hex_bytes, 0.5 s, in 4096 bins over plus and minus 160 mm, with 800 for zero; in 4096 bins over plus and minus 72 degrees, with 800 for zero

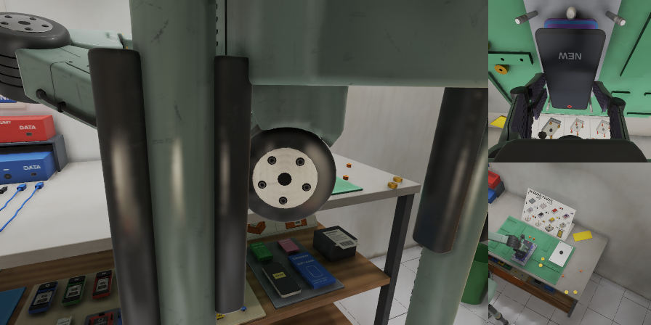R -21 193 687, -7 95 32, -93 5 -36, 73. Base. Camera 284, 0 28 96, 100 -1 0

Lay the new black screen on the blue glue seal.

83A7F98B3800800800694800800800
